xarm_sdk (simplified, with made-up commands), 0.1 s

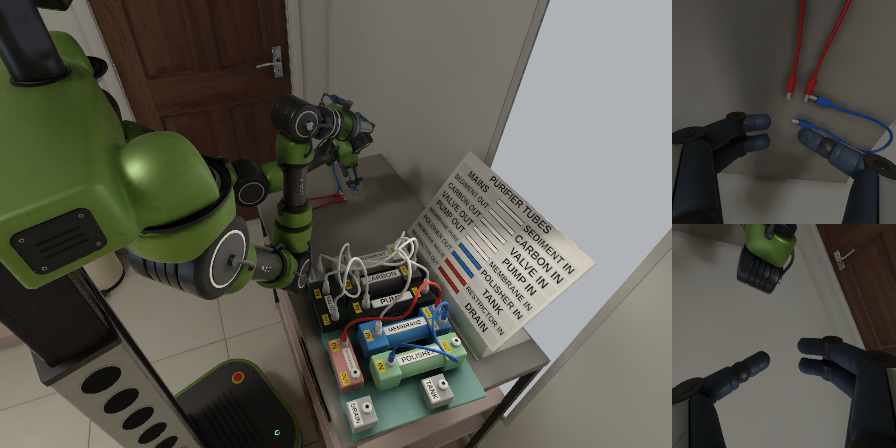R 582 -5 1315, 78 57 -26, -47 81 35, 27, tips 0 -22 129, 12 21 131, -12 21 131. L 727 138 949, 9 1 -100, 27 96 3, 26, tips 0 22 130, 12 -21 131, -12 -21 130. Base. Camera -4 -612 1757, 48 53 -70, 75 -66 1
right.set_servo_cartesian([582.1, -4.8, 1314.8, 127.3, 64.2, 160.6])
right.set_gripper_position(180)
right.move_thumb(0.0, -22.4, 129.2)
right.move_index(11.5, 21.4, 130.7)
right.move_middle(-11.5, 21.4, 130.6)
left.set_servo_cartesian([726.7, 138.3, 948.9, 178.2, 5.1, 164.1])
left.set_gripper_position(175)
left.move_thumb(0.0, 22.3, 129.5)
left.move_index(11.5, -20.8, 130.6)
left.move_middle(-11.5, -20.8, 130.5)
base.move(0.0, 0.0, 0.0)

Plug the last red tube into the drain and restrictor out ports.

right.set_servo_cartesian([581.7, -4.8, 1315.0, 127.2, 64.2, 160.6])
right.set_gripper_position(178)
right.move_thumb(0.0, -22.2, 129.1)
right.move_index(11.5, 21.2, 130.5)
right.move_middle(-11.5, 21.2, 130.5)
left.set_servo_cartesian([725.1, 137.9, 923.5, 179.0, 0.7, 164.2])
left.move_thumb(0.0, 22.4, 129.5)
left.move_index(11.5, -20.6, 130.5)
left.move_middle(-11.5, -20.8, 130.4)
base.move(0.0, 0.1, 0.0)
